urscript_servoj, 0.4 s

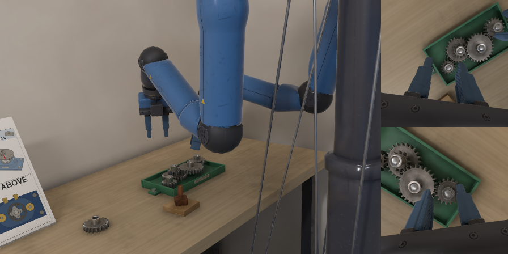R joints -27 9 96 8 -91 150, 480 22 976, 15 24 -96, 85 -53 0, 38. L joints -2 -3 125 7 -106 158, 444 178 1054, 27 -13 -95, -45 -89 0, 38. Torso joints 831. Base. Camera -616 767 1375, 81 -54 -25, -56 -82 -5
servoj([-0.4670, 0.1567, 1.6816, 0.1459, -1.5891, 2.6221]) # right
rq_move(153) # right
servoj([-0.0266, -0.0608, 2.1897, 0.1303, -1.8500, 2.7541]) # left
rq_move(153) # left
set_torso([0.831])
set_base([0.000, 0.000, 0.0000])

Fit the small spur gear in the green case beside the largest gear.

servoj([-0.5949, 0.0622, 1.9582, 0.1159, -1.7562, 2.7648]) # right
rq_move(66) # right
set_base([0.000, 0.000, 0.0001])
